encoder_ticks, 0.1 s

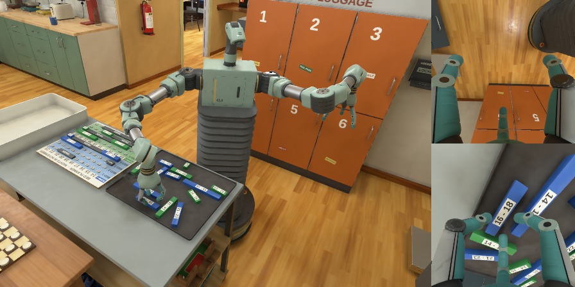R joints 78 43 -86 73 -128 99 31, 580 -332 43, 0 0 -100, -85 53 0, 45, tips 0 -31 146, 26 15 146, -26 15 146. L joints 99 22 72 114 33 125 87, 182 582 256, 0 0 -100, 0 -100 0, 142, tips 0 82 147, 71 -41 147, -71 -41 147. Torso joints 355. Base. Camera 1407 -108 904, -83 4 -56, 1 100 6
2933,2537,1066,2877,593,3178,2404,45,0,-31,146,26,15,146,-26,15,146,3169,2299,2864,3348,2418,3471,3041,142,0,82,147,71,-41,147,-71,-41,147,355,0,0,2048

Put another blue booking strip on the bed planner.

2913,2534,1069,2864,592,3159,2409,36,0,-23,146,20,11,146,-20,11,146,3169,2299,2864,3348,2418,3471,3042,142,0,82,147,71,-41,147,-71,-41,147,355,0,0,2048
